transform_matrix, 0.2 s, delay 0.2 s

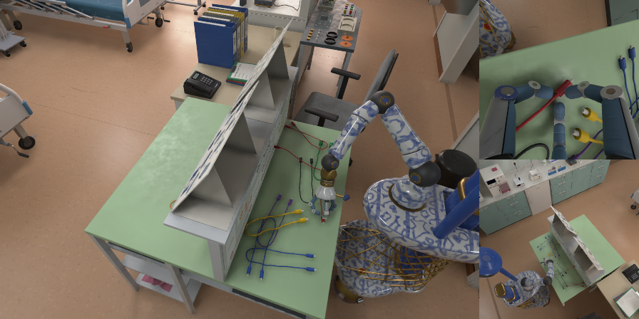R 402 190 10, -12 54 -84, 75 60 28, 22, tips 0 -19 132, 16 9 133, -16 10 132. Base. Camera 532 962 1185, 21 -62 -75, -95 -32 0
matrix: -0.652 0.748 -0.119 0.402 0.592 0.602 0.536 0.190 0.473 0.279 -0.836 0.010; gripper: 0.022; thumb: 0.000 -0.019 0.132; index: 0.016 0.009 0.133; middle: -0.016 0.010 0.132
base: 0.000 0.000 0.000

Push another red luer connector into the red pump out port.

matrix: -0.652 0.749 -0.119 0.402 0.593 0.601 0.536 0.190 0.473 0.279 -0.836 0.005; gripper: 0.019; thumb: 0.000 -0.017 0.132; index: 0.014 0.008 0.133; middle: -0.014 0.008 0.132
